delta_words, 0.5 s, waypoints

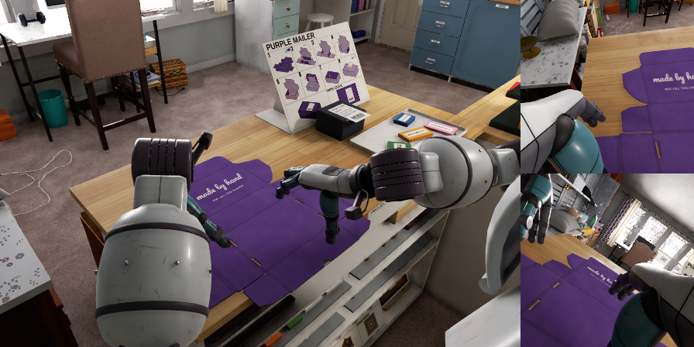R 99 576 680, -19 96 20, -65 -28 70, 119, tips 21 -17 150, 30 133 151, 5 134 152. L -133 568 592, 44 89 8, 82 -37 -44, 119, tips 21 18 150, 30 -132 152, 6 -134 153. Base. Camera 652, 0 57 82, 100 0 0

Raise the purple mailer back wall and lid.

R left 34 down 17 near 47 tipaway 3 tipleft 3t500509502i500496502m500496501 L left 28 up 14 away 10 tipnear 1 ccw 13 tipright 16t500499500i500499499m500501500 B500500500
